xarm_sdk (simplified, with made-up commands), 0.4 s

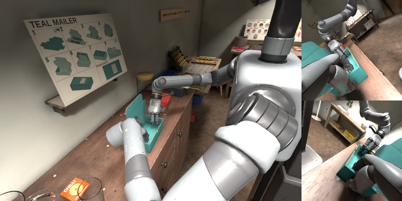R 483 -160 28, -1 7 -100, -14 99 7, 3, tips 17 34 124, 24 54 124, 6 53 122, -14 44 56. L 465 49 42, -1 -19 -98, -1 98 -19, 25, tips 17 -30 123, 26 -72 125, 6 -71 124, -13 -41 63. Base. Camera 155 559 626, 39 -78 -49, -90 -43 -4
right.set_servo_cartesian([483.1, -159.5, 27.9, 175.8, -0.2, -171.8])
right.set_gripper_position(29)
right.move_thumb(16.7, 33.5, 123.6)
right.move_index(24.1, 53.8, 123.8)
right.move_middle(5.6, 52.8, 122.4)
right.move_ring(-13.6, 43.6, 55.9)
left.set_servo_cartesian([465.2, 48.8, 42.1, -169.2, -0.6, -179.6])
left.set_gripper_position(218)
left.move_thumb(17.2, -30.2, 122.5)
left.move_index(25.8, -71.7, 124.8)
left.move_middle(5.6, -71.2, 124.0)
left.move_ring(-13.3, -41.2, 62.9)
base.move(0.0, 0.0, 0.0)

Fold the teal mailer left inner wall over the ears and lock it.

right.set_servo_cartesian([483.6, -160.4, 26.6, 175.8, -0.3, -172.0])
right.set_gripper_position(0)
right.move_thumb(20.8, 65.1, 109.6)
right.move_index(23.1, 37.9, 116.6)
right.move_middle(5.6, 39.8, 114.6)
right.move_ring(-13.6, 42.9, 56.5)
left.set_servo_cartesian([465.8, 50.0, 42.4, -169.2, -0.6, -179.6])
left.set_gripper_position(72)
left.move_thumb(17.1, -33.3, 121.5)
left.move_index(25.8, -65.6, 123.8)
left.move_middle(5.6, -68.1, 123.0)
left.move_ring(-13.1, -40.7, 63.2)
